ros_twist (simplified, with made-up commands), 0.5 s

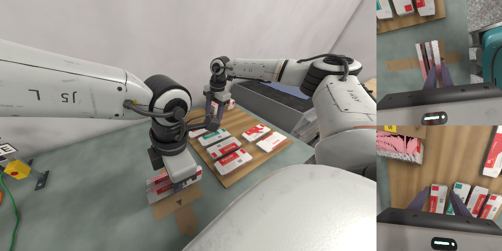R 482 -457 925, 0 0 -100, -100 8 0, 67. L 291 -122 967, 0 0 -100, -99 17 0, 14. Base. Camera 139 -51 1315, 62 -46 -64, -59 -81 0

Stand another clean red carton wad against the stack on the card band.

right_twist: {linear: {x: 0.002, y: 0.016, z: -0.001}, angular: {x: 0.00, y: 0.00, z: 0.00}}
right_gripper: {position: 0.067}
left_twist: {linear: {x: -0.001, y: -0.001, z: 0.000}, angular: {x: 0.00, y: 0.00, z: -0.01}}
left_gripper: {position: 0.010}
cmd_vel: {linear: {x: 0.000, y: 0.000}, angular: {z: 0.000}}
